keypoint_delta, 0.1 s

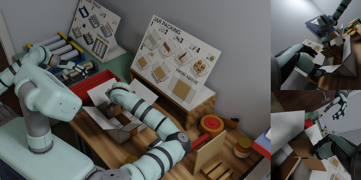R -86 909 907, 23 93 28, -64 -7 77, 1, tips 12 32 104, 17 45 106, 4 46 105. L -254 842 992, 49 86 -9, -85 50 15, 56, tips 13 -5 104, 18 -73 105, 4 -74 105. Base. Camera 1084, 0 68 74, 100 0 0

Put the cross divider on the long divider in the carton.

R500510500497499504503500497t501514495i499490496m500495498 L500500500496502501504498499t500500500i500500500m500500500 B500500500
